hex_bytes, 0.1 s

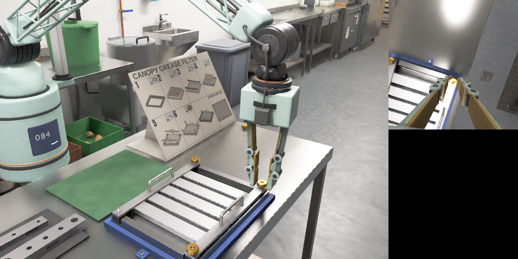R 174 481 777, 0 100 0, 89 0 -46, 32. Base. Camera 1422, 0 41 91, 100 0 0

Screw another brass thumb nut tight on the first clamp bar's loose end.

8008008007FF7FE5EAD14800800800
